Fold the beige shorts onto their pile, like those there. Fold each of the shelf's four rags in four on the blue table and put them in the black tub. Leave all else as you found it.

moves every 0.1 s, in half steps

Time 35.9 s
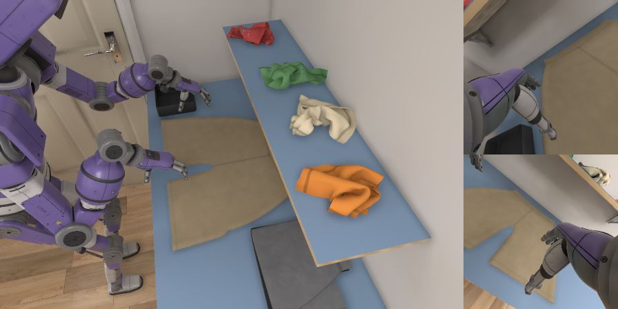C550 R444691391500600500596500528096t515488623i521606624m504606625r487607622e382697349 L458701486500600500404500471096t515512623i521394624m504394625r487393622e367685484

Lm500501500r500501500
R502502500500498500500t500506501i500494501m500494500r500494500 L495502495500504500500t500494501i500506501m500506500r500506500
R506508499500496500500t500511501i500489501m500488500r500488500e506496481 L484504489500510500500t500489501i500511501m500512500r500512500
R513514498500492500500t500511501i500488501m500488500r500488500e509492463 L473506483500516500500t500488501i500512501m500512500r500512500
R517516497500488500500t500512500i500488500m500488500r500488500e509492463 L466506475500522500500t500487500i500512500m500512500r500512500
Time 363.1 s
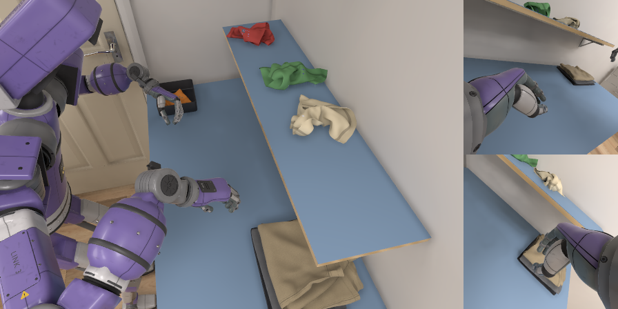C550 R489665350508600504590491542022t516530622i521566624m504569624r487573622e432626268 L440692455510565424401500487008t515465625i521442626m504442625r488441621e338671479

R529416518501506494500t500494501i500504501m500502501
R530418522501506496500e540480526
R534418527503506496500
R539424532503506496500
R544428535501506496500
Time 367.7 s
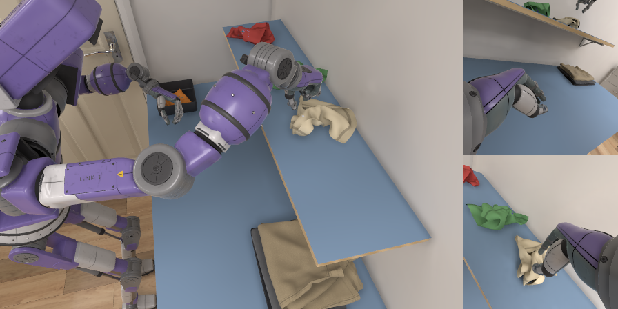C550 R543626402513599511577483562011t515527624i516563625m506544574r490541565e469611333 L440692455510565424401500487008t515465625i521442626m504442625r488441621e338671479

R518510534500488498500t500501500i500500499m500500499r500499500
R518512532500488498500i499507501m500500501
R517512528500490500500t499492502r500500502
R514510523500492500500m500500501
R509508518500494498500
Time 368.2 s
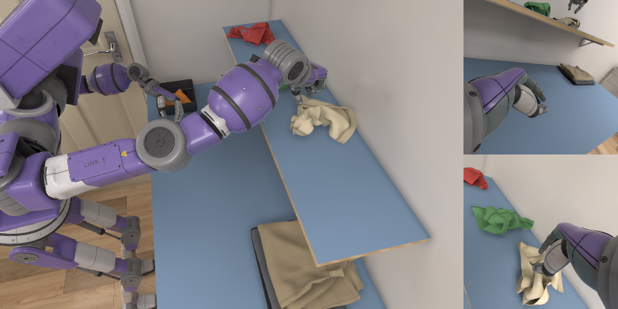C550 R547629410512599512570483569013t515527624i515566625m506544574r490540566e467609347 L440692455510565424401500487008t515465625i521442626m504442625r488441621e338671479

R504504509
hold
R502500498500500500500
hold
hold
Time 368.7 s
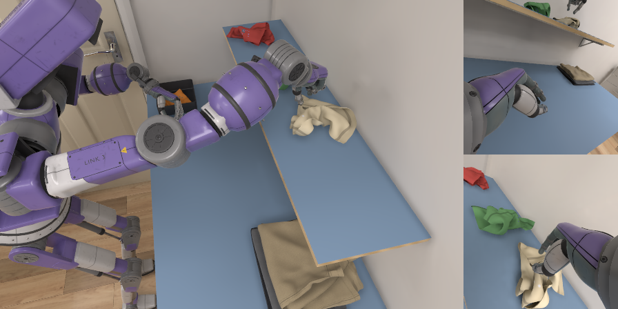C550 R548629410512598512569483570013t515527624i515566625m506544575r490540566e467608350 L440692455510565424401500487008t515465625i521442626m504442625r488441621e338671479

R500500502494500497500
R500500502489498496500
R499502504483498493500
R499506504479498490500
R499512504476496489500
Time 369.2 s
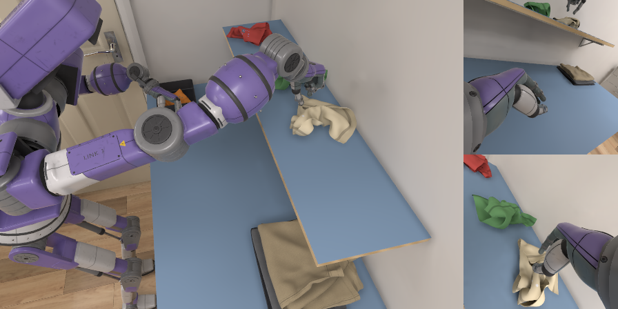C550 R548630410518598499567488573013t515527624i515566625m506544575r490540566e466606353 L440692455510565424401500487008t515465625i521442626m504442625r488441621e338671479

R499514506472494489500
R499516506472496489500
R499518506474496487500
R499520504476496487500
R500520502481496490500
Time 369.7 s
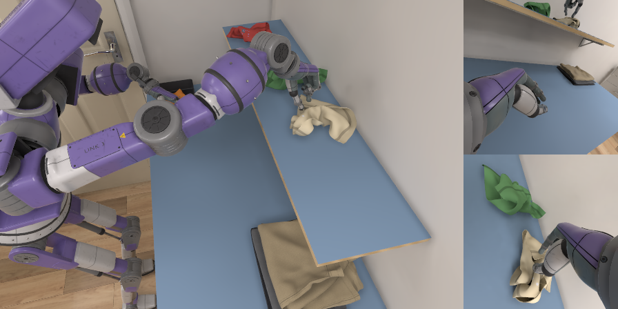C550 R548635411530593476563500578013t515527624i515566625m506544575r490540566e464607358 L440692455510565424401500487008t515465625i521442626m504442625r488441621e338671479

R499520504485496491500
R499518504487496493500
R500514502491498494500
R500510502494498497500
R500506500
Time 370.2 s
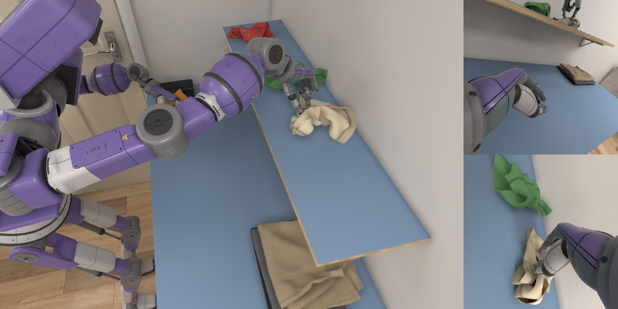C550 R549639411535588469561503579013t515527624i515566625m506544575r490540566e464609358 L440692455510565424401500487008t515465625i521442626m504442625r488441621e338671479

hold
hold
hold
R502500500t500505500i500497500
R506502501
R506502503i500497500
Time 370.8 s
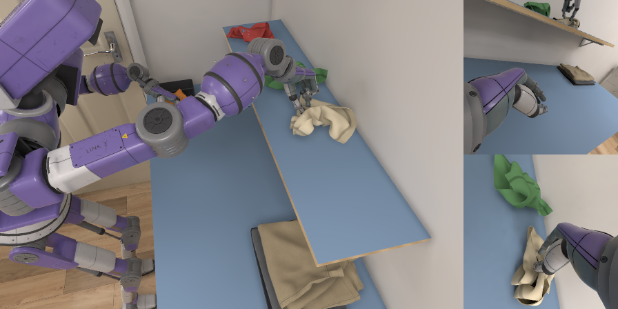C550 R549639411535589469561504579008t515531624i515564625m506544574r490540566e464609359 L440692455510565424401500487008t515465625i521442626m504442625r488441621e338671479

R503504505t501506499i501494499
R504504503t502520493i503481493m500500497r500500497
R504506503t503531486i505471486
R502506502t502521491i503481491m500500497r500500497
R500506500t502514495i502488495m500500497r500500497
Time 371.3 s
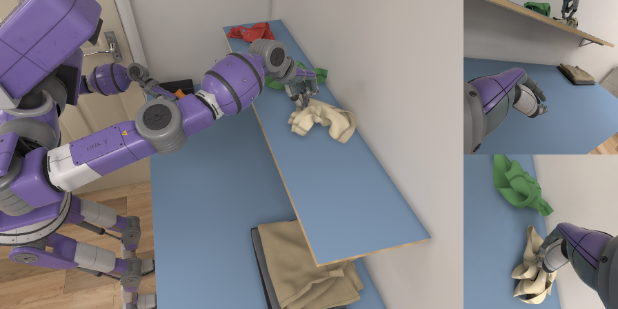C550 R550640412535589469561504579000t516541621i521554622m506544571r490540563e463609362 L440692455510565424401500487008t515465625i521442626m504442625r488441621e338671479

Rt501510497i499491497m500500497
Rt501507498i496494498m500500497r500500497
Rt502504499i499495499m500500497r500501497
Rt503502500i500497500m500500497
Rt503500500i500499500m500500497r500501497
Rt502500501i499501501m500501498r500501499
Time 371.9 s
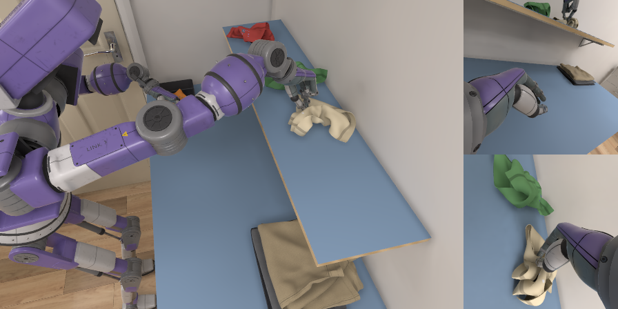C550 R550641412535589469561503579000t514540623i517555624m506544565r490542557e463610361 L440692455510565424401500487008t515465625i521442626m504442625r488441621e338671479

hold
Rt501499501i500501501m500500502r500500502
Rm500499503r500499503
Rt501508497i501491497m500499504r500499503
Rt503522491i504479490m500500501
Rt505533482i507469481m500500499r500501499
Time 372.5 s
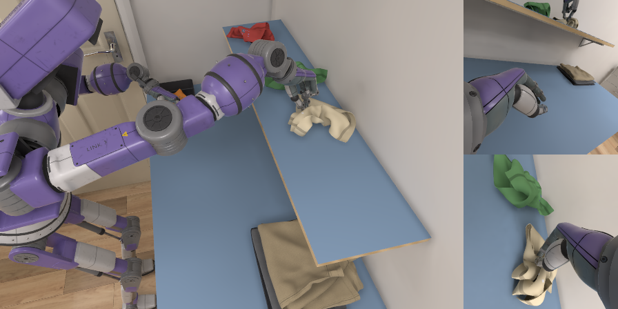C550 R550641412535589469561503579000t515541623i516554624m507544568r490541561e463610361 L440692455510565424401500487008t515465625i521442626m504442625r488441621e338671479

Rt505535481i507468480m500500497r500501497
Rm500500497
Ri507467480m500500497r500501497
Rt505534480
Ri507466479m500501498
Rt505535480
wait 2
R500494500
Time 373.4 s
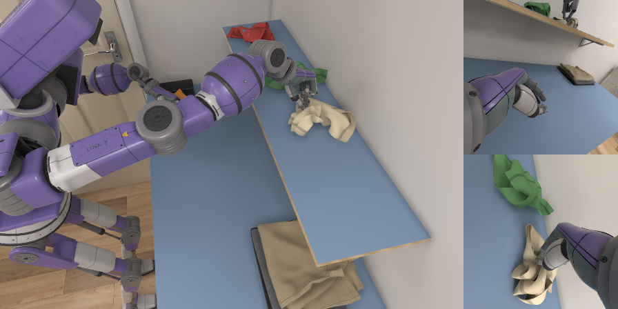C550 R550641412535589469561503579000t515542623i517554624m507545563r490543556e463610361 L440692455510565424401500487008t515465625i521442626m504442625r488441621e338671479

R498488500
R496482499
R494476497
R493472495504504501500
R491472494508506501500e507486475
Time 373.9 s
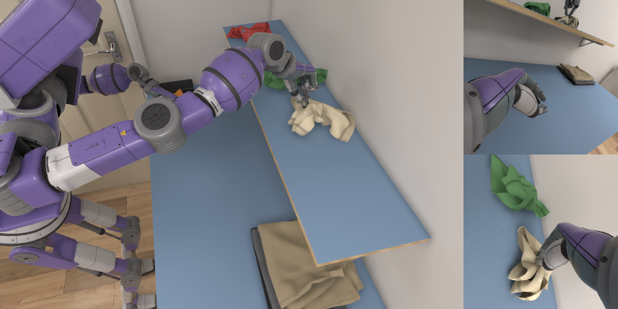C550 R549635412534589470562502578000t515542623i517554624m507545563r490543556e464607360 L440692455510565424401500487008t515465625i521442626m504442625r488441621e338671479

R489474494510506502500e508486467
R487474492510508502500
R483474491510508502500
R483474491512508502500
R483478491509506504500
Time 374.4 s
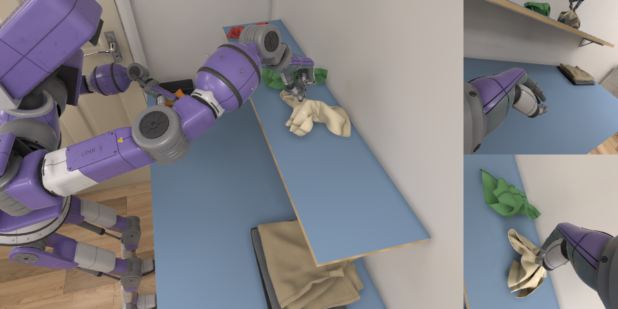C550 R545628410531592476567496574000t515542623i517554624m507545563r490543556e466605351 L440692455510564424401500487008t515465625i521442626m504442625r488441621e338671479

R483482491509506504500
R487488493508506501500
R491492494506504501500
R494496497
R498498500
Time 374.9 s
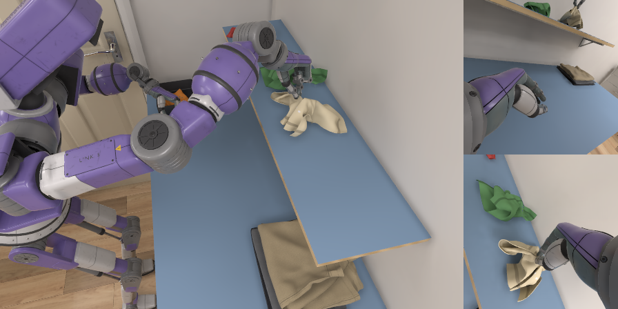C550 R542625408529594481570493571000t515542623i517554624m507545563r490543556e467604345 L440692455510565424401500487008t515465625i521442626m504442625r488441621e338671479

hold
hold
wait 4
Lt500501500i500498500
Lt500510502i500488503m500506494r500503498
Lt499526503i498471503m501516478r501516486
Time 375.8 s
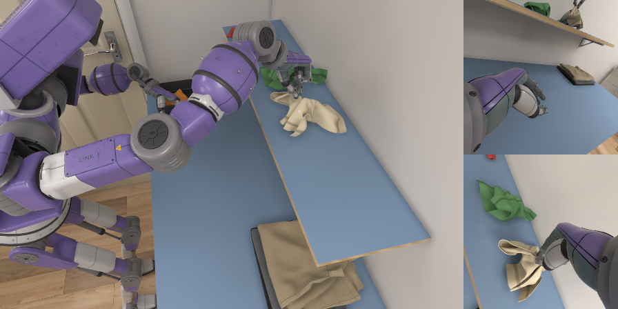C550 R542625408529594481570493571000t515542623i517554624m507545563r490543556e467604345 L440692455510565424401500487015t515470626i521434628m504446621r488443620e338671479

Lt500539500i496461499m502516461r502522464
Lt500537496i495466495m502507463r502515453
Lm501499473r501502463
hold
Lr500498494
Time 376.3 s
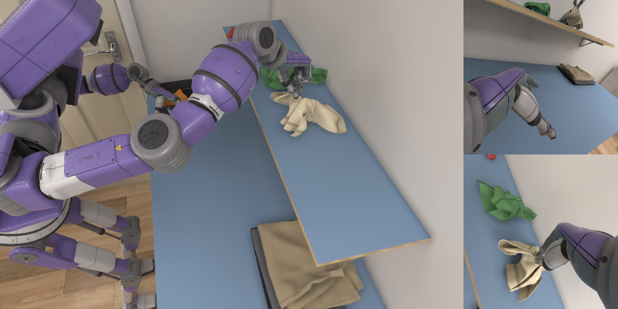C550 R542625408529594481570493571000t515542623i517554624m507545563r490543556e467604345 L440692455510565424401500487071t515512623i515394624m506456575r490460567e338671479

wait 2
R498500500 Lt501498501i500501500
R491496496502502502500 L504498501498500500500t500489502i499506502
R481492494504504503500 L508494501494500501500t500483502i499511502
R469486494507506505500 L512490500492498500500i500515501
R459484492511508508500 L516488501492498499500t500491499i500512500
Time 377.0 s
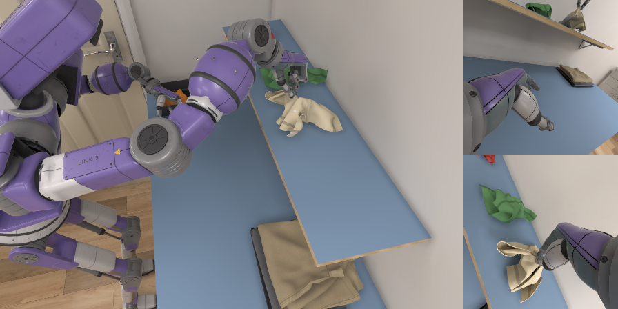C550 R537623407526595483572492569000t515542623i517554624m507545563r490543556e467604341 L441690455510562422401500487050t515497625i515406626m506457575r490460567e339671480

R450484493513512508500 L520486502490498498500t500492499i500509499
R447488492512512510500 L520484500490498498500t500489500i500510500
R444494494512512510500 L522484500490496498500t500494500i500511500
R444498496511512508500 L522484500488496498500t500496500i500505500
R443502498509510508500e499502471 L521484498488496498500t500498500i500504500
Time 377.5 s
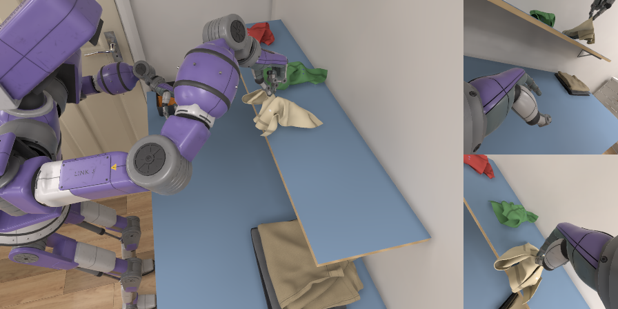C550 R522621406518598492580491559000t515542623i517554624m507545563r490543556e468605332 L447686455513554417401500484032t515486624i515422625m506457575r490460567e344673480

R443506500507510507500e499500475 L521482498490496498500t500498500
R445508502507510505500e499502482 L519484497492496499500t500501500i500501500
R444512504507510505500e500504488 L519484495490494498500t501493499i501508499m500500499r500500498
R446514504505512505500 L520482493490494498500t500498500i500501500r500500499
R446518504505512505500 L520484493490494498500t500494499i500505499
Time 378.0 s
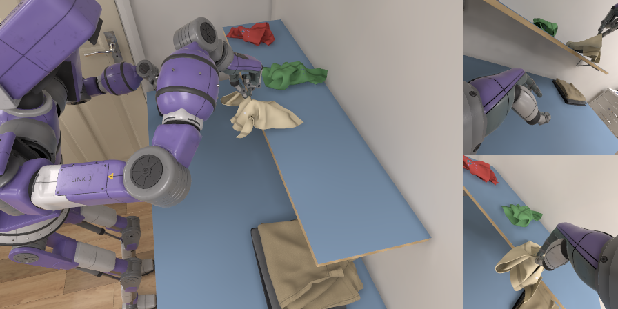C550 R507623407513599497586490550000t515542623i517554624m507545563r490543556e467606327 L453681454518546413402500480024t515481624i516427625m506457574r490460565e348675480

R446522506505510505500 L522484492490494498500t500501500i500497500r500500501
R450524507505508505500 L520482490491494496500i500497500m500500501
R454528508505508505500 L518482489493494497500
R456536508504506503500 L519482487492494499500
R460540507504506503500 L519484487492496499500
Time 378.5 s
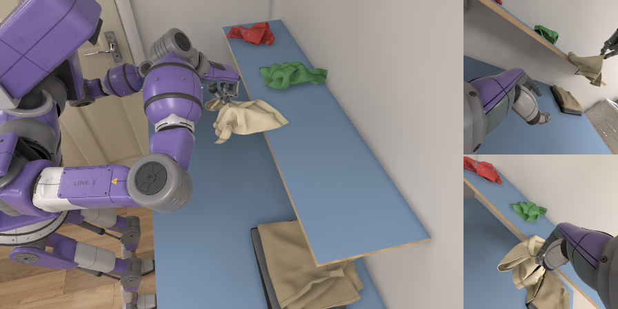C550 R493631409510600501590491543000t515542623i517554624m507545563r490543556e468610326 L459676451523538410403500475027t515482624i515424625m506457575r490460566e352676479

R464544506504506503500 L517486487493496497500
R468544506502506502500e502516500 L515488486493494497500
R475540505502504502500 L513488486494494499500
R479534506502502502500 L510490490496496499500
R485526503502502502500 L507494493496498499500
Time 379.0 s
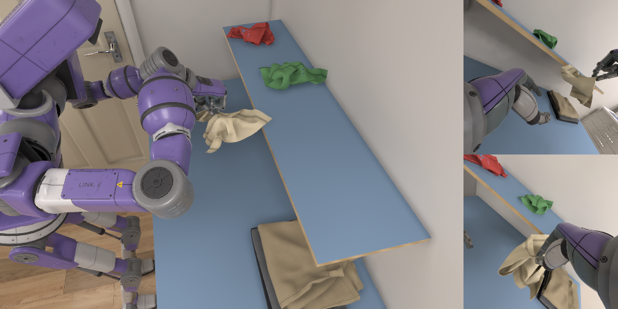C550 R485642410508600503592491538000t515542623i517554624m507545563r490543556e469615326 L463672447528532409404500471027t515482624i515424625m506457575r490460566e354678478

R493512503 L505496495
hold
R500500500 L500500500
hold
R500500500
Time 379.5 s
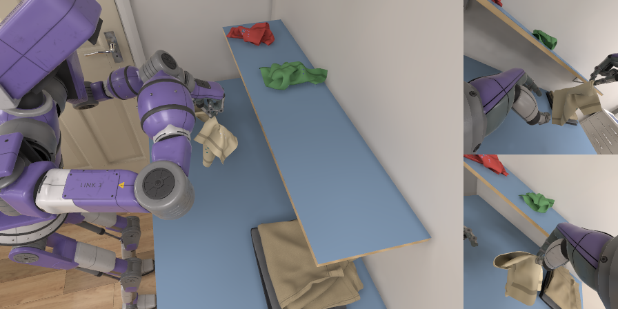C550 R484644411508600503592492538000t515542623i517554624m507545563r490543556e469616327 L463672446528531409404500470027t515482624i515424625m506457575r490460566e354678478

hold
hold
hold
hold
hold
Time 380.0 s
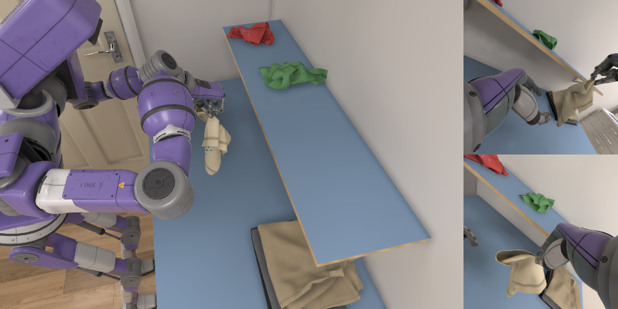C550 R484644411507600503592492538000t515542623i517554624m507545563r490543556e469616327 L463672447528531409404500470027t515482624i515424625m506457575r490460566e354678478

hold
hold
hold
hold
hold
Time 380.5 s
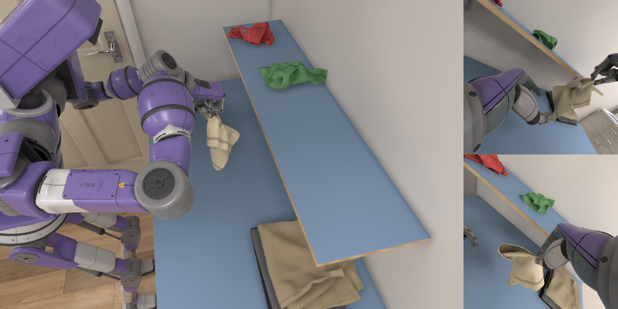C550 R484644411507600503592492538000t515542623i517554624m507545563r490543556e469616327 L463672447528531409404500470027t515482624i515424625m506457575r490460566e354678478

hold
hold
hold
hold
hold
